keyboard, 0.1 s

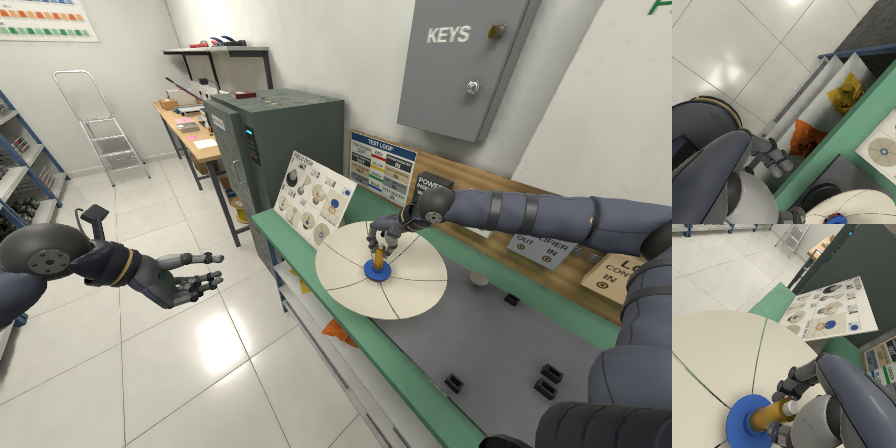R 123 436 447, 0 100 0, -63 0 77, 17, tips 14 30 124, 24 62 125, 6 62 125, -10 42 56, -22 42 51. L -250 357 312, 81 31 51, 34 -94 4, 41, tips 15 -19 125, 23 -75 126, 7 -75 125, -10 -40 66, -21 -39 60. Base. Camera 1470, 0 61 79, 100 0 0

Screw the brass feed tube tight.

R> e8 x15 L> x1
